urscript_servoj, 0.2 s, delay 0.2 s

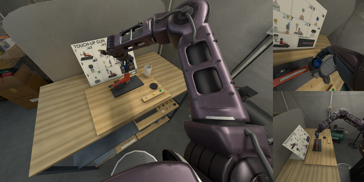R joints 119 17 -130 85 84 -71 105, 599 -111 1031, 0 0 -100, 77 -64 -1, 38, tips 12 11 105, 21 61 106, 5 62 106, -9 34 56, -18 33 50. Torso joints 663. Base. Camera 124 -27 1379, 61 -20 -77, -31 -95 0
servoj([2.0765, 0.2957, -2.2720, 1.4854, 1.4658, -1.2347, 1.8383])
rq_move(136)
set_thumb([0.012, 0.011, 0.105])
set_index([0.021, 0.061, 0.106])
set_middle([0.005, 0.062, 0.106])
set_ring([-0.009, 0.034, 0.056])
set_little([-0.018, 0.033, 0.050])
set_torso([0.663])
set_base([0.000, 0.000, 0.0000])

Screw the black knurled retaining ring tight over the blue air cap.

servoj([2.0772, 0.0318, -2.4964, 1.1577, 1.8961, -1.4090, 2.1115])
rq_move(195)
set_thumb([0.014, 0.032, 0.101])
set_index([0.019, 0.052, 0.103])
set_middle([0.005, 0.054, 0.102])
set_ring([-0.009, 0.034, 0.053])
set_little([-0.017, 0.033, 0.048])
set_base([0.000, 0.000, -0.0003])
